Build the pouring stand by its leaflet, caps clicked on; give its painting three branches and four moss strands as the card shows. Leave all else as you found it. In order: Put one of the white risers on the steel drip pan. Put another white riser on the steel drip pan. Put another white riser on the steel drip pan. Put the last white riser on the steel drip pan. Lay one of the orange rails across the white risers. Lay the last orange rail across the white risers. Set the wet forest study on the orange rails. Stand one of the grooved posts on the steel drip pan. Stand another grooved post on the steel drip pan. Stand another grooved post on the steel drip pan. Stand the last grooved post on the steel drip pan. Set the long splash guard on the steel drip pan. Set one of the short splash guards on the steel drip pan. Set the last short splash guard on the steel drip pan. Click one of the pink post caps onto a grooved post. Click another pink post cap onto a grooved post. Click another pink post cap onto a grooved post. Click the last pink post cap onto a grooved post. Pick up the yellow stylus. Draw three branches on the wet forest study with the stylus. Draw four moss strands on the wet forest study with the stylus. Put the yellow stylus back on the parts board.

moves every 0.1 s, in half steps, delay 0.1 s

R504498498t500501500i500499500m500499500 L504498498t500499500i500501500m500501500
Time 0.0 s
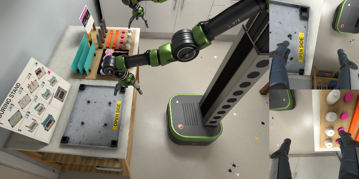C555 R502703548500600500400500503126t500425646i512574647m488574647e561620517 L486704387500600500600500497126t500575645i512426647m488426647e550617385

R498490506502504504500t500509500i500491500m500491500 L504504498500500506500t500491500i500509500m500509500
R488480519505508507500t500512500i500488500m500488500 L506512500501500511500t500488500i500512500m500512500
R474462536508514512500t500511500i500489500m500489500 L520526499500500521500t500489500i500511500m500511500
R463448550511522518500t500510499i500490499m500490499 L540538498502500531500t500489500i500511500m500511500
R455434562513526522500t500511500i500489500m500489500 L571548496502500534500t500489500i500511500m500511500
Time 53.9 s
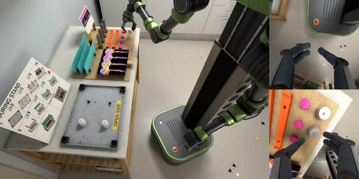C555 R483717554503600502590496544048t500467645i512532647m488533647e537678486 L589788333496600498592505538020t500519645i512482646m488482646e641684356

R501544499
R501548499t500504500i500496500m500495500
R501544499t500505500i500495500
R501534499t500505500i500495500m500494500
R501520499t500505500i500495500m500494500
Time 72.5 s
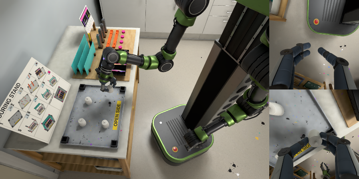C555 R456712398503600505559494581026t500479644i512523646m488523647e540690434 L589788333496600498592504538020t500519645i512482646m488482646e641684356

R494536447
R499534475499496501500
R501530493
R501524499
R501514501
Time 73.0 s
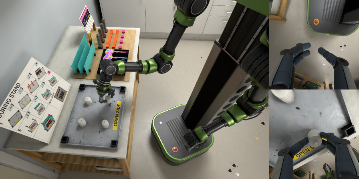C555 R455720386502600505556495583026t500479644i512522646m488523647e538690431 L589788333496600498592505538020t500519645i512482646m488482646e641684356

R501508501
hold
hold
hold
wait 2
R503498503
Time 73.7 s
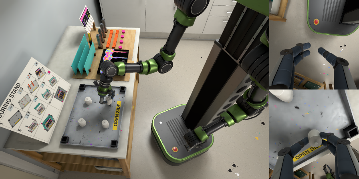C555 R455722386502600504556495583026t500479644i512522646m488523647e539690432 L589788333496600498592504538020t500519645i512482646m488482646e641684356

hold
hold
R503498503
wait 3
R501500501503500497500
R503504503504500496500
R503506503504500496500t500529487m500471487
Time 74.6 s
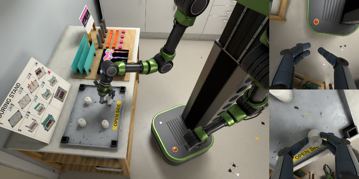C555 R455722387503600505556494583026t500479644i512522646m488523647e538690431 L589788333496600498592504538020t500519645i512482646m488482646e641684356

R501510501
R501510501
R503512500
R503512500
R503514500
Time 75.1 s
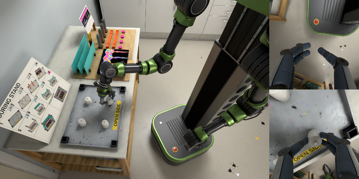C555 R455725387505600507556492583026t500478645i512522646m488522646e539690431 L589788333496600498592504538020t500519645i512482646m488482646e641684356

R501518501
R501520501
R501514501
R501506501
hold
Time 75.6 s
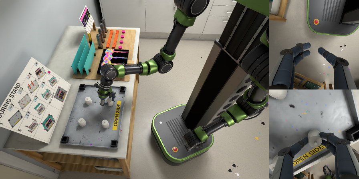C555 R455728387505600507556492583027t500478644i512522646m488522646e539690432 L589788333496600498592504538020t500519645i512482646m488482646e641684356

hold
Rt500516495i500485495m500485495
Rt500499500i500499500m500499500
Rt500498500i500501500m500501500
Rt500498500i500502500m500502500
Rt500497500i500503500m500503500
Rt500492500i500508500m500508500
Rt500490500i500509500m500509500
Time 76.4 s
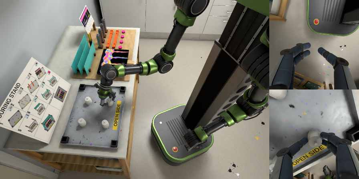C555 R455729387505600507556492583034t500474645i512525647m488526647e539690432 L589788333496600498592504538020t500519645i512482646m488482646e641684356

Rt500493501i500506500m500506500
hold
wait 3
R501486501
R501468501
R502444510500502500500t500506500i500495500m500495500
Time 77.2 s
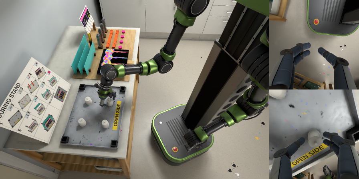C555 R455728387505600507556492583049t500466646i512532647m488533647e539690432 L589788333496600498592504538020t500519645i512482646m488482646e641684356

R500428527500506500500
R500428557500512500500t500506500i500495500m500495500
R500444591499518501500t500505500i500495500m500495500
R501466616499522501500t500508498i500494499m500494499
R500484629499522501500t500502500i500497500m500497500
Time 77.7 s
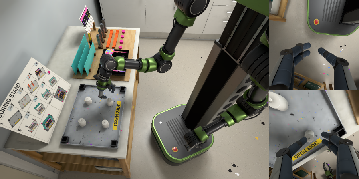C555 R455715395505600506561492579037t500472646i512527647m488527647e538690433 L589788333496600498592504538020t500519645i512482646m488482646e641684356

R501492632500524500500
R501496632500524500500
R502496630500524500500t500499500
R501496632500524503500
R501496632500524503500
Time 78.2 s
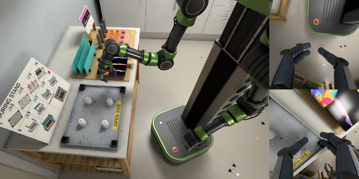C555 R454713424505600503574494567032t500475646i512524647m488525647e543691440 L589788333496600498592505538020t500519645i512482646m488482646e641684356

R501498632501524501500
R501498632501526501500
R499496630501526501500
R500496629500524503500
R502496630500524503500
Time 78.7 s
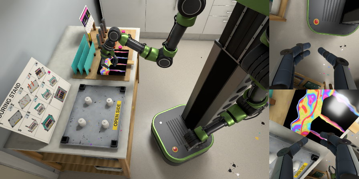C555 R454713452504600502585496552032t500475645i512524647m488525647e544691445 L589788333496600498592505538020t500519645i512482646m488482646e641684356

R502496630501524501500
R501496632501524501500
R499496630501524501500
R499496630500524503500
R499496630501526501500
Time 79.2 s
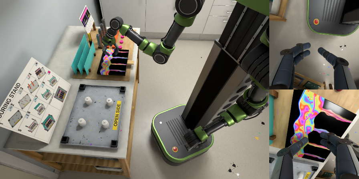C555 R453712481503600501593497535032t500475645i512524647m488525647e540690453 L589788333496600498592505538020t500519645i512482646m488482646e641684356

R502496630501526501500
R502496630501526501500
R502496630500524503500
R500496629502524504500
R500496629503524503500
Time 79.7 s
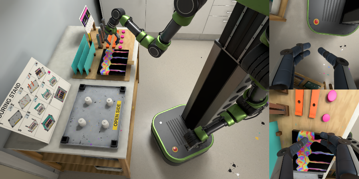C555 R453712513502600499599498515032t500475645i512524647m488525647e532685467 L589788333496600498592505538020t500519645i512482646m488482646e641684356

R500498629503524503500
R500502629501524501500
R501516619501522501500
R502532600501520501500
R503542569503514503500
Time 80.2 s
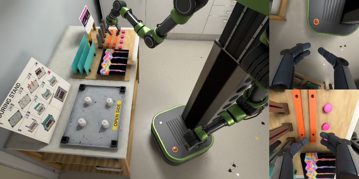C555 R452713539501600499600499499032t500475645i512524647m488525647e527679478 L589788333496600498592505538020t500519645i512482646m488482646e641684356

R502542537
R502534510
R501522499
hold
R501502499500500500500
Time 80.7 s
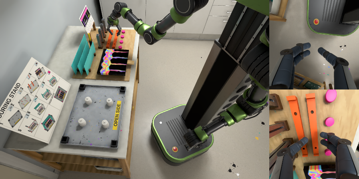C555 R453721548500600500600500493032t500475645i512524647m488525647e527676482 L589788333496600498592505538020t500519645i512482646m488482646e641684356

R501500499
hold
hold
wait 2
R501498496
hold
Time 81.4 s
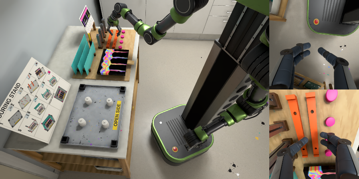C555 R452722548500600500600500493032t500475645i512524647m488525647e527677482 L589788333496600498592505538020t500519645i512482646m488482646e641684356

hold
hold
R501510499t500501500m500499500
R503526500t500504499i500497499m500497499
R503540500t500501500i500499500m500499500
R503546500m500499500
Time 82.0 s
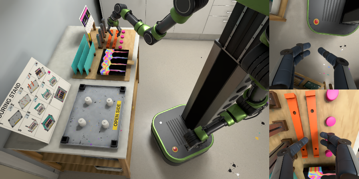C555 R452724547500600500600500493029t500476645i512523646m488523646e527677481 L589788333496600498592505538020t500519645i512482646m488482646e641684356

R501542499
R501532499t500504500i500496500m500496500
R501520499i500495500m500495500
R501510499t500505500m500495500
R501504499t500505500i500495500m500495500
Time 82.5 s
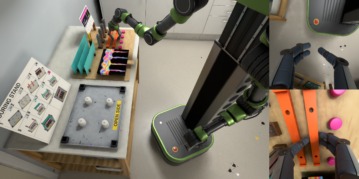C555 R452732547500600500600500493025t500479645i512521646m488521647e527677481 L589788333496600498592505538020t500519645i512482646m488482646e641684356

Rt500499500i500498500m500499500
Rt500512496i500491497m500491497
Rt500524488i500482492m500481492
Rt500533481i500475488m500474488
R501496499t500531482
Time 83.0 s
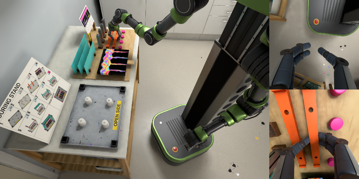C555 R452733547500600500600500493018t500482645i512518646m488518646e527677481 L589788333496600498592505538020t500519645i512482646m488482646e641684356

R503478497t500530483i500474488m500474488
R502454494t500529484
R499424483500496500500
R498404466500492500500
R496404438500486500500
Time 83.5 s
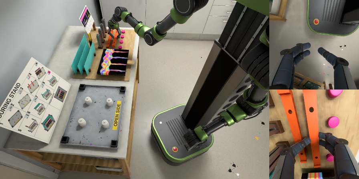C555 R452727546500600500600500493017t500484644i512518646m488518646e527677481 L589788333496600498592505538020t500519645i512482646m488482646e641684356

R493416411500480500500
R492444386499474499500
R490468373500470497500
R491486366500470497500
R489492365499470499500
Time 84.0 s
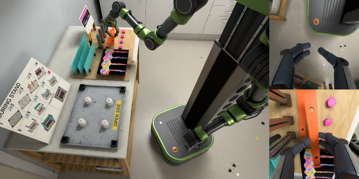C555 R451711527500600501600500508017t500484644i512518646m488518646e529681473 L589788333496600498592505538020t500519645i512482646m488482646e641684356

R489494365499470499500
R489496365499468499500
R489496365499468499500
R491496363499468499500
R489494365499468499500
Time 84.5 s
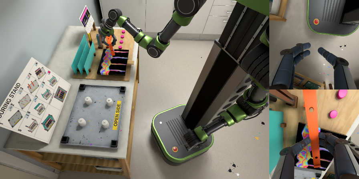C555 R448710498501600501595499531017t500484644i512518646m488518646e532686460 L589788333496600498592505538020t500519645i512482646m488482646e641684356

R489494365500470500500
R489494365500470500500
R489494365499470499500
R489494365499468499500t500528485m500473488
R491496366499468499500
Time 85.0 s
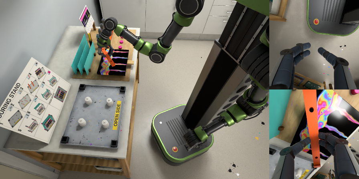C555 R445709468501600502585498553017t500484644i512518646m488518646e534688451 L589788333496600498592504538020t500519645i512482646m488482646e641684356

R491496366499470501500
R491494366499470501500
R491494366500470500500
R491494366499468499500
R491496366499468499500
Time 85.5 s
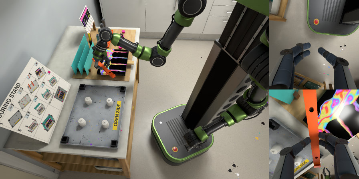C555 R442708436501600503569497573017t500484644i512518646m488518646e532688442 L589788333496600498592504538020t500519645i512482646m488482646e641684356

R488494366499470499500
R488494366500470500500
R491494366500470500500
R491494366499468501500
R491494366499468501500
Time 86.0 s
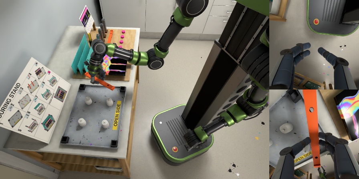C555 R440708409501600503552496586017t500484644i512518646m488518646e526686436 L589788333496600498592504538020t500519645i512482646m488482646e641684356

R489494367499470501500
R489494367500470500500
R489494367500470500500
R491494366499470499500
R491498366497470500500
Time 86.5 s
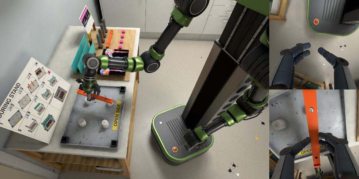C555 R437707380501600504530496595017t500484644i512518646m488518646e518680424 L589788333496600498592504538020t500519645i512482646m488482646e641684356

R491506372499470501500
R494522390499474501500
R494534414500480500500
R497540449499488501500t500528486i500473487m500473487
R499538477499494501500
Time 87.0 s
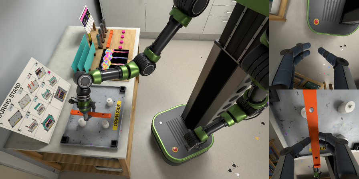C555 R435710353500600505510495599017t500484644i512518646m488518646e510671411 L589788333496600498592504538020t500519645i512482646m488482646e641684356

R501532496
R501524501
R501514501
R501508501
hold
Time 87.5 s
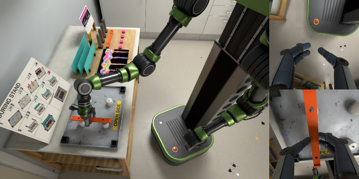C555 R435717350500600504507496600017t500483644i512518646m488518646e510671410 L589788333496600498592505538020t500519645i512482646m488482646e641684356

R501500501
hold
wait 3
R502498504
hold
hold
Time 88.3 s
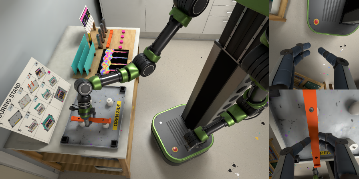C555 R435718350500600504507496600017t500483644i512518646m488518646e510671410 L589788333496600498592504538020t500519645i512482646m488482646e641684356

hold
R506500502
R507502504
R507508504
R503512503
R501514501501500499500
